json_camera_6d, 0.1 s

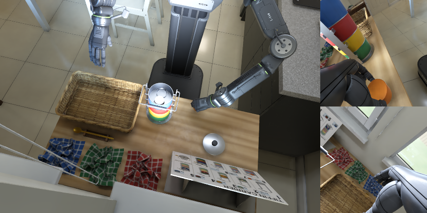R -206 -200 824, -4 42 91, -22 88 -42, 81, tips 13 -10 103, 18 89 104, 3 90 105, -11 90 102, -24 88 86. L 199 -4 1138, 3 25 97, 100 -6 -2, 26, tips 12 -11 105, 12 -62 105, 5 -37 53, -8 -36 47, -18 -35 43. Base. Camera 1069, 4 -42 -91
{"right": {"position": [-0.206, -0.200, 0.824], "rotation": [0.975, 0.217, -0.054, -0.220, 0.882, -0.416], "gripper": 0.081, "thumb": [0.013, -0.010, 0.103], "index": [0.018, 0.089, 0.104], "middle": [0.003, 0.090, 0.105], "ring": [-0.011, 0.090, 0.102], "little": [-0.024, 0.088, 0.086]}, "left": {"position": [0.199, -0.004, 1.138], "rotation": [-0.053, -0.965, 0.255, 0.998, -0.060, -0.020], "gripper": 0.026, "thumb": [0.012, -0.011, 0.105], "index": [0.012, -0.062, 0.105], "middle": [0.005, -0.037, 0.053], "ring": [-0.008, -0.036, 0.047], "little": [-0.018, -0.035, 0.043]}, "base": [0.000, 0.000, 0.000]}

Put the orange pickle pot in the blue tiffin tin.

{"right": {"position": [-0.206, -0.201, 0.824], "rotation": [0.975, 0.218, -0.053, -0.220, 0.882, -0.416], "gripper": 0.081, "thumb": [0.013, -0.010, 0.103], "index": [0.018, 0.089, 0.104], "middle": [0.003, 0.090, 0.105], "ring": [-0.011, 0.090, 0.102], "little": [-0.024, 0.088, 0.086]}, "left": {"position": [0.199, -0.020, 1.109], "rotation": [-0.027, -0.966, 0.256, 0.999, -0.036, -0.031], "gripper": 0.010, "thumb": [0.013, -0.030, 0.102], "index": [0.015, -0.043, 0.101], "middle": [0.005, -0.038, 0.053], "ring": [-0.008, -0.036, 0.047], "little": [-0.018, -0.035, 0.043]}, "base": [0.000, 0.000, 0.000]}
